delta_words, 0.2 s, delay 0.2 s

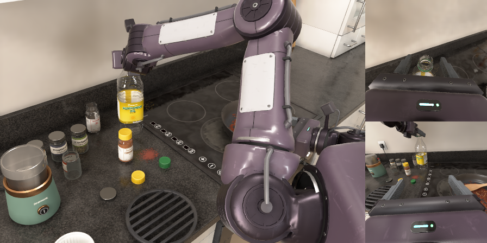R 257 493 700, -81 19 56, 57 0 82, 110. L -125 431 922, -21 42 88, 97 0 23, 70. Camera 1600, 4 57 82, 100 -8 0

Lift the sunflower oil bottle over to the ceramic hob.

R right 0 L away 1 close 40
